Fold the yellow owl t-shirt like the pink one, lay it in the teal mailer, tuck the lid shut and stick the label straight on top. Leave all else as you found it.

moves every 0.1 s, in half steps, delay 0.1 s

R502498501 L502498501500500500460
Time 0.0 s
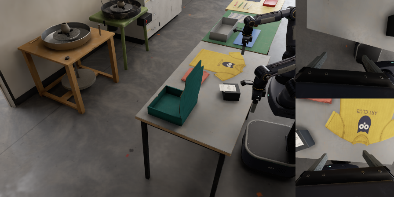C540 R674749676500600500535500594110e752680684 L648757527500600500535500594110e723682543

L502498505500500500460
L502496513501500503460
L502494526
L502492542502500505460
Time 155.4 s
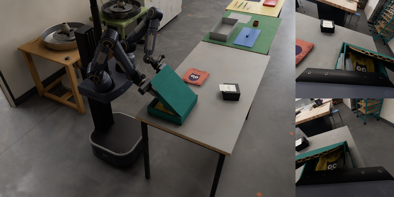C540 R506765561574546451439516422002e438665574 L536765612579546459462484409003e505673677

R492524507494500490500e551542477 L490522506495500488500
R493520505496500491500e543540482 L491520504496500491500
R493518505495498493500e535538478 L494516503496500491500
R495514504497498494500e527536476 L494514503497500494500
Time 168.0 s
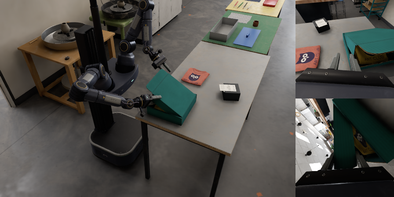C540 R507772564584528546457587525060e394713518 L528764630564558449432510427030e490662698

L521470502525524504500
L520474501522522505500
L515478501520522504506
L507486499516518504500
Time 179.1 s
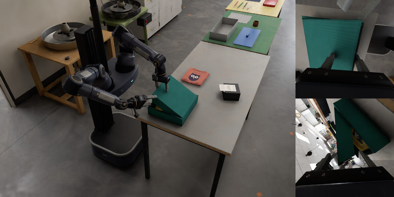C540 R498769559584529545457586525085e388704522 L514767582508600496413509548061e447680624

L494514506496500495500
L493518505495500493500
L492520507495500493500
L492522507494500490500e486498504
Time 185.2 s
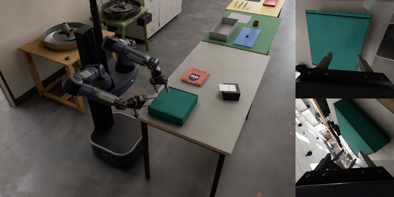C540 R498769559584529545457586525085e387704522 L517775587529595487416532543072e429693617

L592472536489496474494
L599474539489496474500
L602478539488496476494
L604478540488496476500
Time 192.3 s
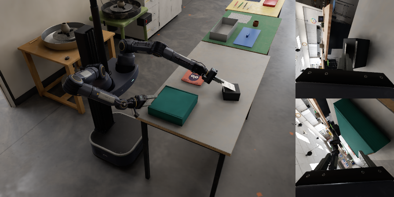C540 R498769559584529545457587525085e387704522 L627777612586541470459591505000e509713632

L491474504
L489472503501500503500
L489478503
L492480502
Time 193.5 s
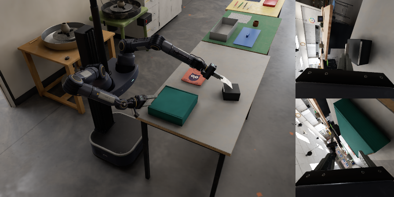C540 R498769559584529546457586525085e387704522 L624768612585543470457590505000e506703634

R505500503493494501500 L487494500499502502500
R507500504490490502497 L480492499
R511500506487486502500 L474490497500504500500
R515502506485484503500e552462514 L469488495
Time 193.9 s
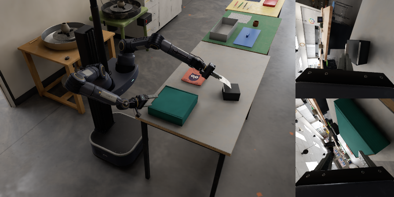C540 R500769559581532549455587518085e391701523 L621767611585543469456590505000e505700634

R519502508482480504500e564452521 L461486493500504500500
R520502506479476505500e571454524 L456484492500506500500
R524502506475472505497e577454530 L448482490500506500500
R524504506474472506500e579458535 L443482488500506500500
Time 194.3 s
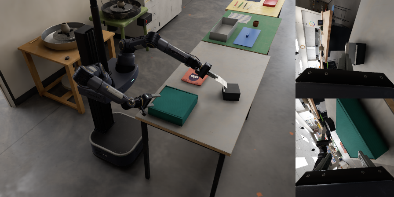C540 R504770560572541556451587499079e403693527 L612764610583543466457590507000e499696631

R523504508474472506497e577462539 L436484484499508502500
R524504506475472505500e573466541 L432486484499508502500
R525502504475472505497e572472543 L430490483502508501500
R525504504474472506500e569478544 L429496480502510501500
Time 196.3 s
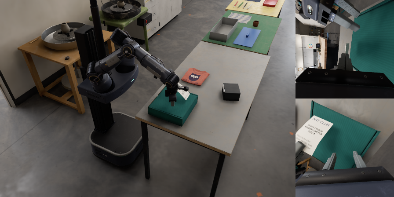C540 R531774560505596527501527404049e466686582 L540764585568546442459588522000e444684621

R522502498480478503497e528532540 L459518487
R517500498483480502500e524528536 L466514491500504500500
R512500499486484501497e519524528 L473512495
R509498500489488503500e514520521 L478508495500502500500
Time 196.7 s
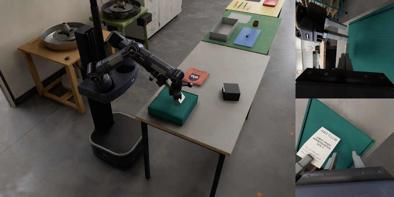C540 R535774559500599514516514402043e471692591 L533768582566546440459588523000e437687619

R506498501492492502497e510516515 L484506496500502500500e496502500
R503500499496496500500 L490502497e505496503
R502500501498498499497 Le506496501
hold
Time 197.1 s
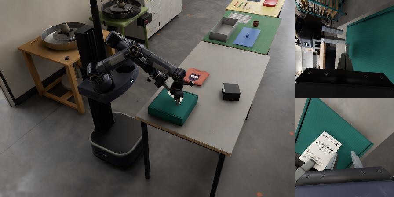C540 R536775559498600509521509403037e473694594 L530769581565546440459588524000e435688619

R499498502500500500497
hold
R497498501500500500497
hold
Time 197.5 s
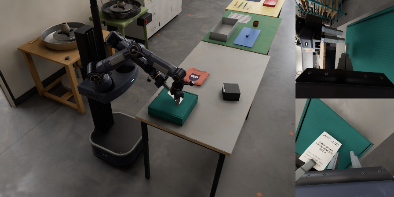C540 R536775559498600509521509403031e474694594 L530769581565546440459588524000e436687619

R497498501498500499497
L497500501
R499498502500500500497
hold
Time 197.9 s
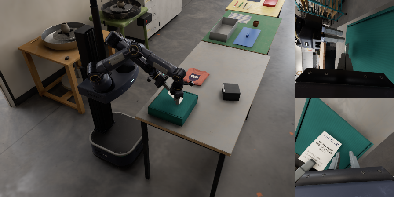C540 R536775559498600508521508403025e473694595 L530769581565546440459588524000e436687619

R499500502500500500497
hold
R499498502500500500497
hold
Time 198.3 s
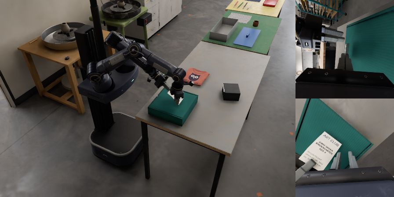C540 R536775559498600509521509403019e473694594 L530769581565546440459588524000e435687619

R499498502500500500497
hold
R497498501500500500497
hold
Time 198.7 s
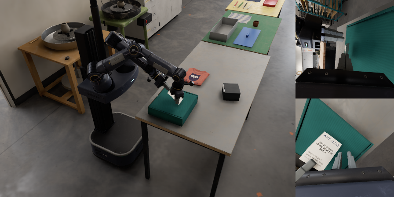C540 R536775559498600509521509403013e474694594 L530769581565546440459588524000e435687619

R497498501500500500497
hold
R499498502500500500497
hold
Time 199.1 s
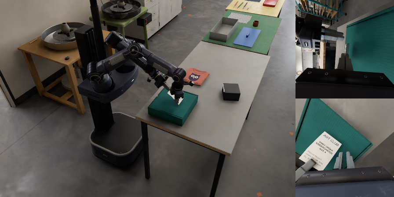C540 R536774559498600509521509403004e473694594 L530769581565546440459588524000e435687619

R499500502500500500497 Le512492504
Le533472515
Le554456527
Le563454531
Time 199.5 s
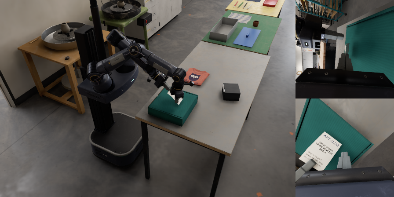C540 R536775559498600509521509403000e474695594 L530769581565546440459588524000e438685620

Le566458533
Le570460535
Le571466536
Le572472539
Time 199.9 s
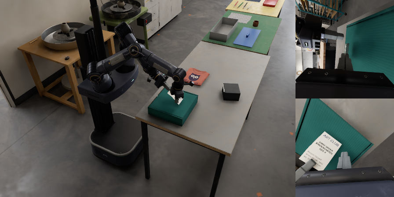C540 R536775559498600509521509403000e474695594 L530769581565546440459588524000e451676628

Le572478539
Le576482541
Le578486542
R498498504 Le565494535
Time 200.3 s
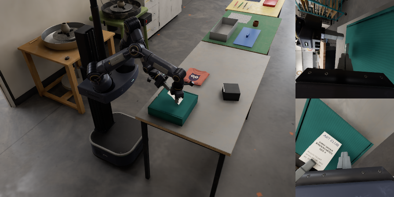C540 R536775559498600509521509403000e474695594 L530769581565546440459588523000e466671636

L499500502
R498498508 L497504501
R500498513 L496510500
R503500520 L496514503
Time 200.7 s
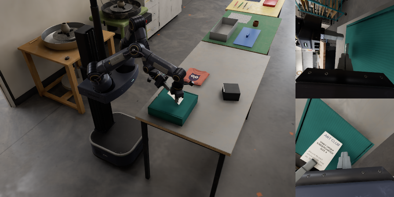C540 R536775560498600509521509403000e473694595 L530770581565546440459588524000e474670640

R504500522 L496516503
R504502527 L495518504
R505504530 L490520506
R506506531 L486520509
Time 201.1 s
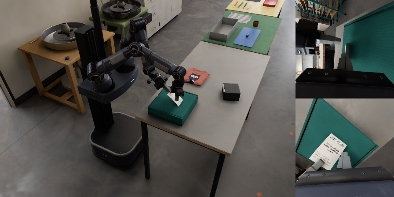C540 R538775565498600509521509403000e474694597 L529774582565546440459588524000e475672638

R505506528 L484518509501500503500
R504508527 L486518509
R505510525 L487520507502500501500
R506512523 L489524508502500501500e513516489
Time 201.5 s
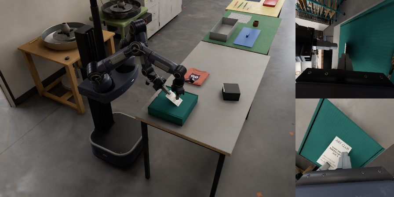C540 R539777571498600509521509403000e474695601 L527778583564547440458588524000e476674635

R503512520 L490522506e520516493
R502512517 L494518503501500503500e522514496
R503514515 L495516502e522512498
R503516511 L495512502e522512501
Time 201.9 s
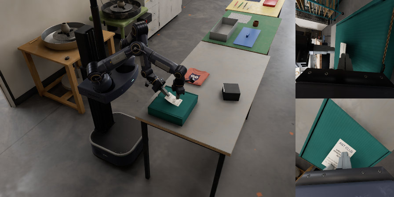C540 R540780575498600509521509403000e475696603 L525783584564549440457587525000e479677634

R503522511 L498508504e523510503
R502526508 L497504501e518506505
R502526505
R501522503
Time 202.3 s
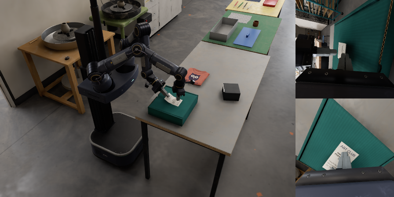C540 R541784576498600509521509403000e476699604 L525785584564549440457587525000e483679634

R499518502
R497516501
R497512501
R497508501
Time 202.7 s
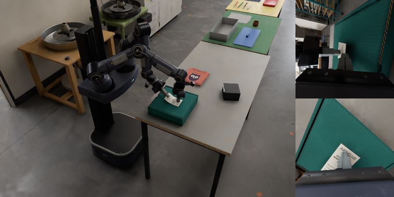C540 R541789577498600509521509403000e477701604 L525784584564549440457587525000e483679634

R497508501
R497508501
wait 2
L497498501500500500514
hold
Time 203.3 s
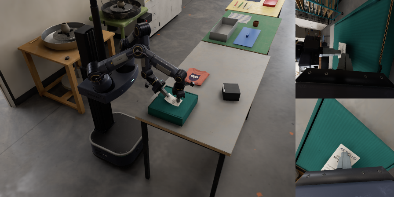C540 R541789577498600509521509403000e477702604 L525785584564549440457587525000e483679634

hold
hold
hold
hold
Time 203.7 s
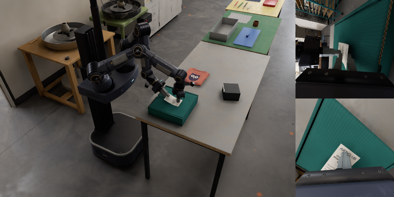C540 R541789577498600509521509403000e477702604 L525784584564549440457587525014e483679634

hold
L499500502
L494500503
L488498505
L485496508
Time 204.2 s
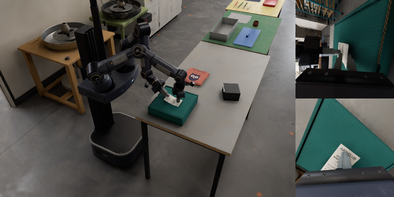C540 R541789577498600509521509403000e477702604 L524785585564549440457587525014e483679634

L482496508
L480496512
L480494512
L484492512
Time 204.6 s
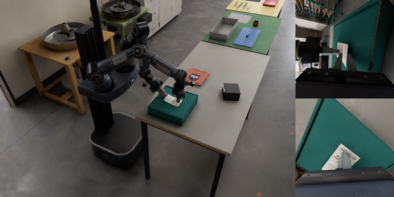C540 R541789577498600509521509403000e477702604 L520784586564549440457587525014e481678634

L486492513502500501500
L491490516503500504536
L498486521502500505500
L504482527502500505500
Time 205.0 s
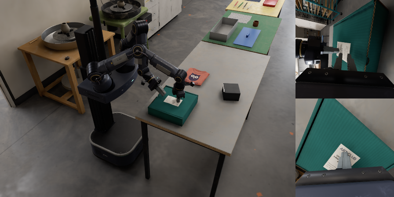C540 R541789577498600509521509403000e477702604 L518782589563551441455586526014e479676636

L506478535504500505500
L508474540504500505500
L511470547503500506500
L516466554503500506500
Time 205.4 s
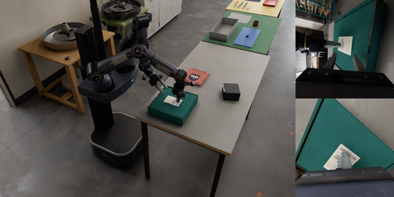C540 R541789577498600509521509403000e477702604 L519777597561554442452583528050e480670644

L517462561
L518460564503500504500
L521460563503500506500
L520464556
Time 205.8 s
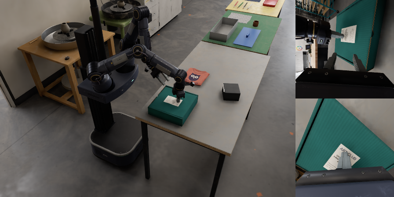C540 R541789577498600509521509403000e477702604 L523770610559558443449581530050e481662662

L515468549503500504500
L511476538
L507484524
L504490514
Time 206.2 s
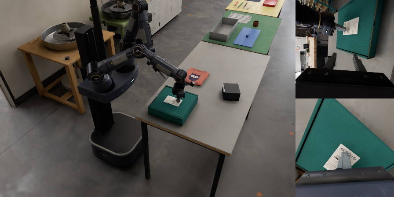C540 R541789577498600509521509403000e477702604 L527764619557560444447579531050e479657679

hold
hold
hold
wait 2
L499498497
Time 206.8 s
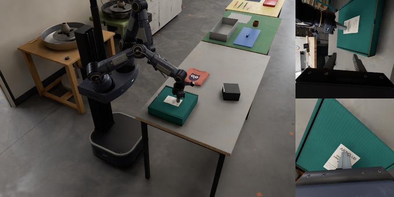C540 R541789577498600509521509403000e477702604 L527763620557560444447579531050e478656682

hold
hold
hold
R497504501
R497498501
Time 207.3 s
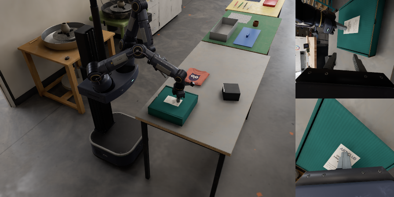C540 R541789577498600509521509403000e477702604 L527763620557560444447579531050e478656682

R495490502
R492480502e495492513
R485482503
R480490507
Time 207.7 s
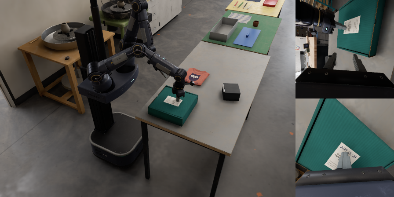C540 R540787577498600509521509403000e477701605 L527763620557560444447579531050e478656682

R473496508
R468498510
R473500508
R482504504
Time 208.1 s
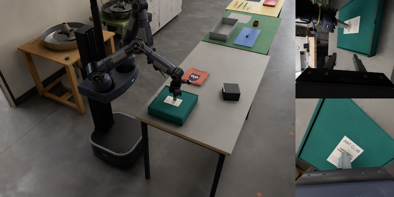C540 R535786579498600509521509403000e474696609 L527763620557560444447579531050e478656682

R489512503
R492518502
R495516502
R497510501
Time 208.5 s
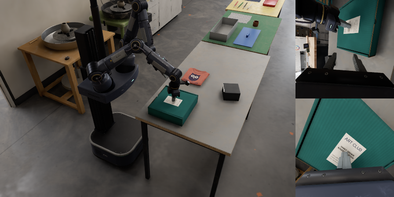C540 R533789579498600509521509403000e474696610 L527763620557560444447579531050e478656682

R497506501
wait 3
R497502501
R497496501
R495488502
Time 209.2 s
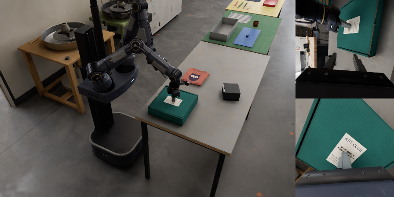C540 R533789579498600509521509403000e474696610 L527763620557560444447579531050e478656681

R491480504
R485482508
R478490511
R471496516
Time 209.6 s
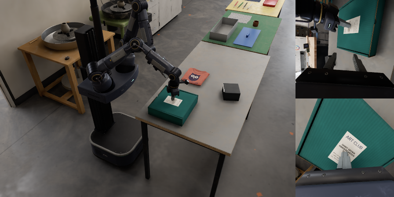C540 R532787580498600509521509403000e472694611 L527763620557560444447579531050e478656682

R467498519
R474500515
R482504508
R488512505
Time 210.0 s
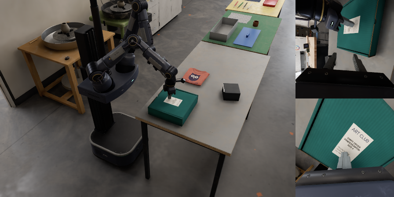C540 R526786584498600509521509403000e469690615 L527763620557560444447579531050e478656682

R492518502
R495516502
R497512501
hold
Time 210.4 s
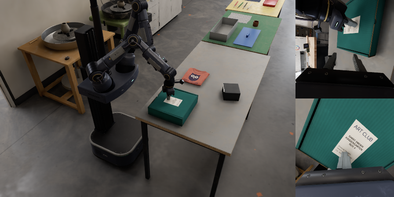C540 R525789584498600509521509403000e469690616 L527763620557560444447579531050e478656682

hold
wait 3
R497502501
R497498501
R497488501
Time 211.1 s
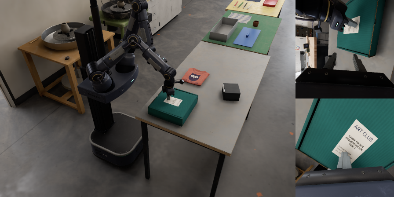C540 R525789584498600509521509403000e469690616 L527763620557560444447579531050e478656681

R497478501500500500540
R498466499500500500540
R498460499500500500540
R496456498500500500540e485478494
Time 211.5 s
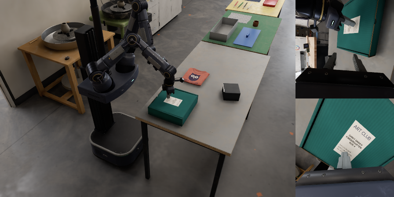C540 R525784584498600509521509403003e468689616 L527763620557560444447579531050e478656682

R493454496500500500540
R483454489500500500540
R475452480500500500540
R460454469500500500500
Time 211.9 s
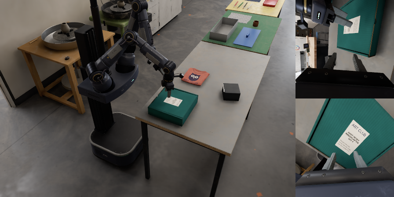C540 R523776583498600509521509403054e464683615 L527763620557560444447579531050e478656682

R448454461
R437456453
R429456446
R425458441
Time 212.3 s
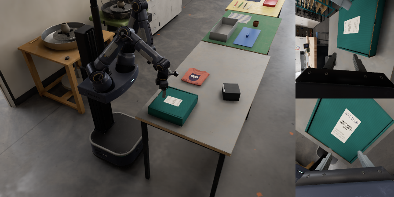C540 R514767575498600509521509403079e457675613 L527763620557560444447579531050e478656682

R426462444e469472490
R433470451e476480494
R447478460e486488497
R463484471e495498502
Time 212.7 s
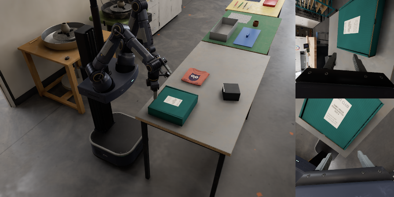C540 R497758562498600509521509403079e450668610 L527763620557560444447579531050e478656682

R475490482e502502505
Re504504505
R494498499
hold
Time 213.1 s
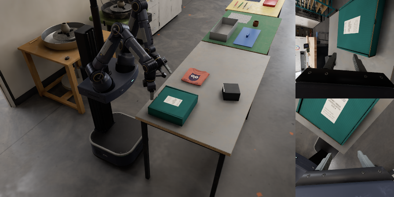C540 R493757559498600509521509403079e449668610 L527763620557560444447579531050e478656682

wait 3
R500498500
R498498499
R498500499
hold
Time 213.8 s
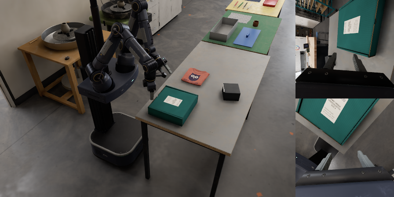C540 R493757559498600508521509403079e449668610 L527763620557560444447579531050e478656682

hold
hold
hold
hold
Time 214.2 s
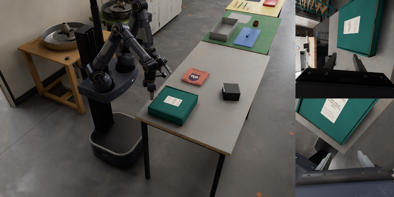C540 R493757559498600508521509403079e449668610 L527763620557560444447579531050e478656682

hold
hold
hold
hold
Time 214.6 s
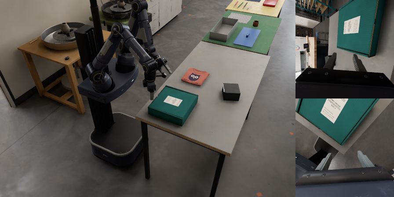C540 R493757559498600508521509403079e449668610 L527763620557560444447579531050e478656682

done
